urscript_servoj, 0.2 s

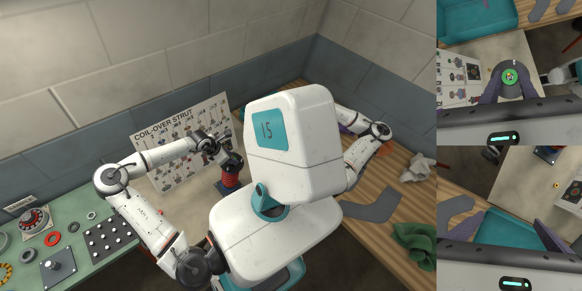R joints 98 82 -84 117 -83 102 -80, 361 -394 1027, 0 0 -100, 91 42 0, 128. L joints 110 23 -103 111 -69 44 -10, 376 -96 1044, -1 -57 -82, -100 1 0, 41. Torso joints 388. Base. Camera -60 246 1856, 52 -31 -80, -50 -87 2
servoj([1.7112, 1.4396, -1.4714, 2.0402, -1.4485, 1.7751, -1.3895]) # right
rq_move(0) # right
servoj([1.9195, 0.4005, -1.8036, 1.9297, -1.2020, 0.7718, -0.1677]) # left
rq_move(174) # left
set_torso([0.388])
set_base([0.000, 0.000, 0.0000])

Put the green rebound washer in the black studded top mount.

servoj([1.7107, 1.4393, -1.4719, 2.0387, -1.4488, 1.7745, -1.3907]) # right
servoj([1.9057, 0.3986, -1.8183, 1.9329, -1.2231, 0.7554, -0.1632]) # left
rq_move(195) # left
